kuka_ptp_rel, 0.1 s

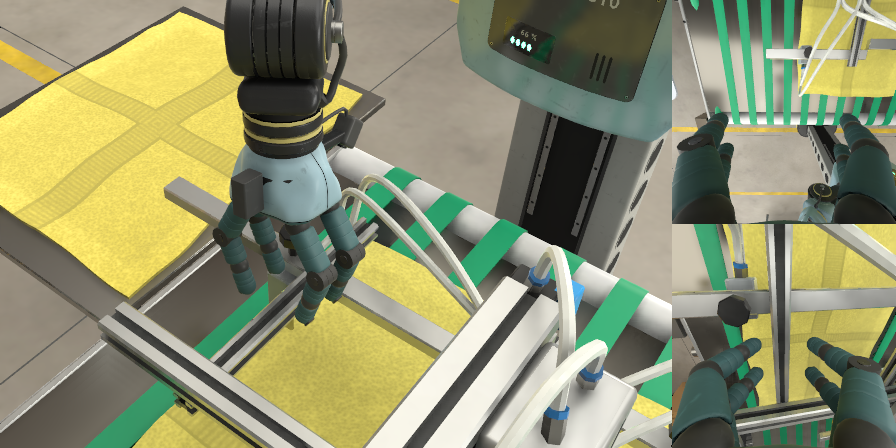R joints 118 -6 -124 32 -43 84 122, 619 -10 170, 15 15 -98, 0 99 15, 46, tips 19 -31 131, 19 32 131, -19 32 131, -19 -32 131. L joints -17 147 31 59 138 -115 95, 433 371 368, 0 0 -100, 0 -100 0, 112, tips 19 66 131, 19 -66 131, -19 -66 131, -19 66 131. Torso joints 592. Camera 972 289 699, -58 -41 -70, -60 80 3

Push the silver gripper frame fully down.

R: PTP_REL {A1 -0.43, A2 -0.09, A3 0.07, A4 -0.11, A5 -0.30, A6 -0.06, A7 -0.01}
R: GRIP(37.6)
R: SET_thumb({thumb_x 0.0, thumb_y 1.8, thumb_z 0.0})
R: SET_index({index_x 0.0, index_y -1.5, index_z 0.0})
R: SET_middle({middle_x 0.0, middle_y -1.5, middle_z 0.0})
R: SET_ring({ring_x 0.0, ring_y 1.5, ring_z 0.0})
L: PTP_REL {A1 -0.02, A2 -0.04, A3 -0.02, A4 0.05, A5 -0.02, A6 0.06, A7 0.00}
